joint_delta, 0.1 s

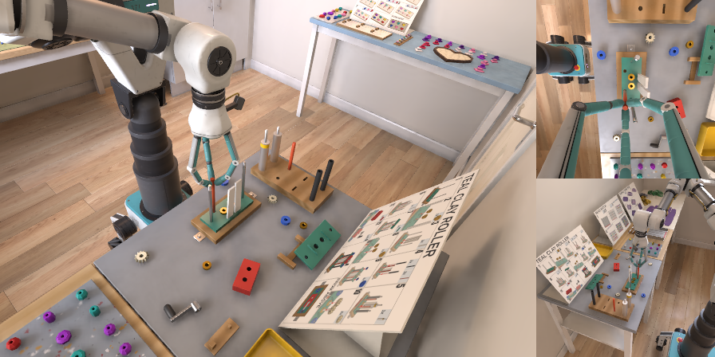R joints 127 41 -120 133 103 -69 113, 453 -116 137, 1 0 -100, 87 -49 1, 6, tips 0 -10 199, 8 4 199, -9 5 199. Torso joints 308. Base. Camera 835 -450 637, -41 60 -69, 76 64 10

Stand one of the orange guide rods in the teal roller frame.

R497500498501495502502494t500504499i494497498m506496498 B500500500
